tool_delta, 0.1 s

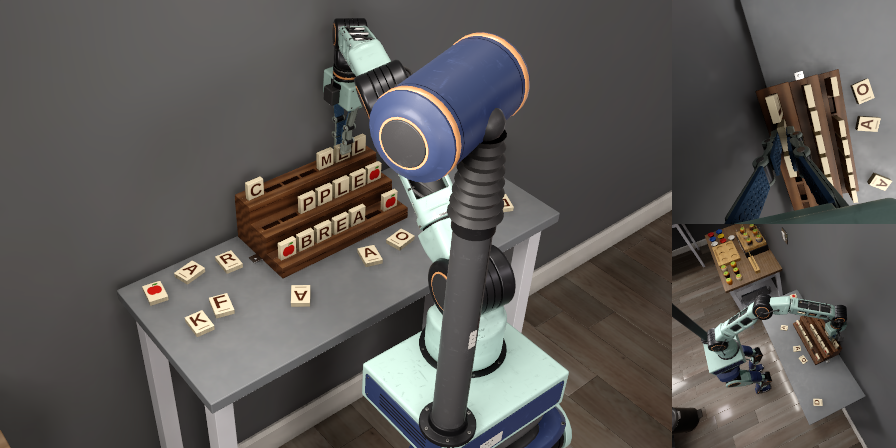R 19 1082 1662, -5 100 5, 60 7 -80, 11. Base. Camera 1245, 0 62 78, 100 0 0

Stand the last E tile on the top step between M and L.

R500500501500500500511 B500500500
